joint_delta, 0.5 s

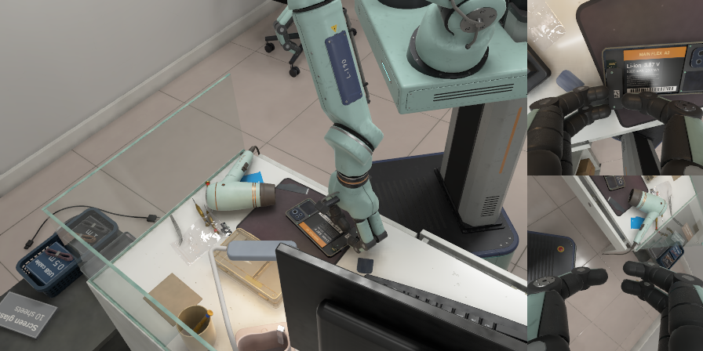R joints -72 31 -30 140 17 2 21, 379 79 225, 30 29 -91, 94 3 33, 20, tips 0 -22 158, 15 20 160, -15 20 160. L joints 0 48 -55 131 80 26 -9, 336 476 12, 0 0 -100, 51 -86 0, 15, tips 0 21 158, 15 -18 160, -15 -17 159. Torso joints 535. Camera 476 1134 886, 3 -71 -71, -99 7 -11

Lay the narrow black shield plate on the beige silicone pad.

R501499500501500499500501t500500500i500500499m500500500 L424477433500361532631485t500497498i500503499m500502499
